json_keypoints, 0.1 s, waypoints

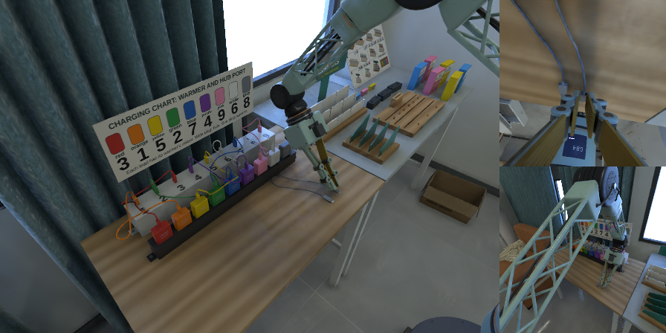R 690 36 40, -65 -1 -76, 4 -100 -3, 12. Camera 370 715 744, 55 -51 -66, -69 -72 -2
{"arm": {"points": [767.5, 36.6, 132.1, 689.4, 51.5, 40.9, 690.8, 20.1, 40.0]}}

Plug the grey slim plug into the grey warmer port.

{"arm": {"points": [769.4, 33.0, 166.1, 696.8, 47.2, 70.7, 699.9, 20.6, 68.1]}}
